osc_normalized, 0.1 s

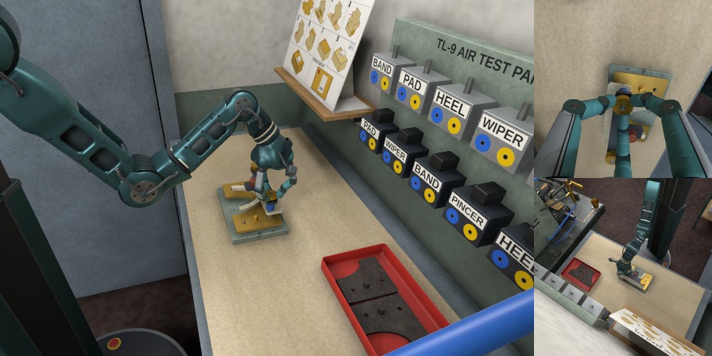R 490 214 125, 0 0 -100, -100 1 0, 24, tips 0 -20 152, 18 10 152, -17 10 152. Base. Camera 519 -482 655, -5 82 -57, 100 7 1

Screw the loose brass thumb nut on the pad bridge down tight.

[0.000, 0.000, 0.000, 0.001, 0.001, -0.219, 0.54, 0.000, 0.018, -0.022, -0.019, -0.010, -0.035, 0.016, -0.013, -0.035, 0.000, 0.000, 0.000]
